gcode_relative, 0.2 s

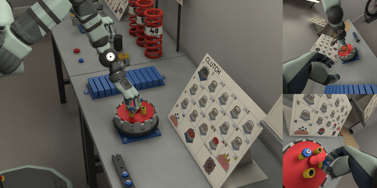R 470 -261 118, 0 0 -100, 43 -91 0, 15, tips 13 26 104, 20 54 105, 5 53 105, -9 35 47. L 458 31 253, -5 -26 -97, -51 84 -20, 29, tips 13 -18 105, 20 -60 105, 5 -60 106, -8 -34 55. Base. Camera 95 -1469 1054, 27 78 -57, 94 -33 -1

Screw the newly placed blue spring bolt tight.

T1 G91 G1 X1.2 Y-0.5 Z-0.7 A-0.3 B-0.2 C-25.0 S0.6
T2 G91 G1 X0.0 Y0.0 Z0.0 A0.0 B0.0 C0.0 S29.0
